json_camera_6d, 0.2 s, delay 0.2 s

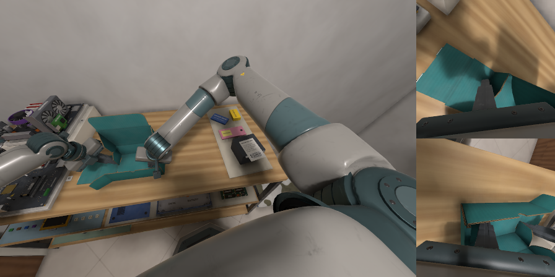R -275 124 664, -44 39 81, -90 -16 -41, 0. L -455 108 668, 14 33 93, 62 -76 18, 0. Base. Head -24 50. Camera 608, 0 -64 -77
{"right": {"position": [-0.275, 0.124, 0.664], "rotation": [0.033, 0.906, -0.422, -0.898, -0.158, -0.411], "gripper": 0.000}, "left": {"position": [-0.455, 0.108, 0.668], "rotation": [-0.772, -0.556, 0.308, 0.620, -0.764, 0.177], "gripper": 0.000}, "base": [0.000, 0.000, 0.000], "head": [-0.415, 0.877]}

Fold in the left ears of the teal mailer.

{"right": {"position": [-0.274, 0.132, 0.672], "rotation": [0.036, 0.903, -0.428, -0.903, -0.154, -0.401], "gripper": 0.000}, "left": {"position": [-0.411, 0.091, 0.685], "rotation": [-0.588, -0.706, 0.395, 0.808, -0.534, 0.249], "gripper": 0.000}, "base": [0.000, 0.000, 0.000], "head": [-0.415, 0.877]}
